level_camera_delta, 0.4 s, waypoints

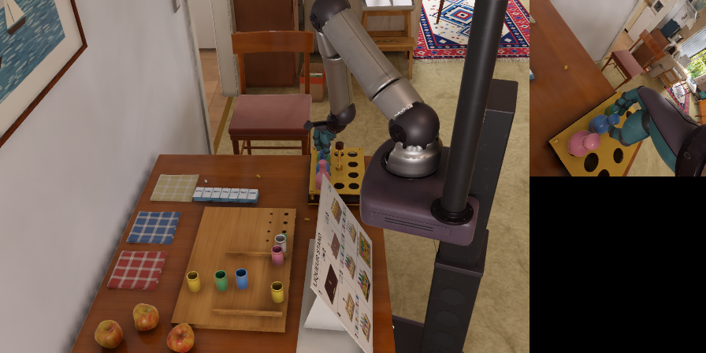R 127 1044 1492, 0 100 0, -31 0 95, 27, tips 15 27 124, 24 69 125, 6 69 125, -10 42 57, -22 42 52. Base. Camera 1200, -4 61 79, 100 7 0

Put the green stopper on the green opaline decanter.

R468462441500529500509t500494501i500504500m500504501r500498506l501498506 B500500500
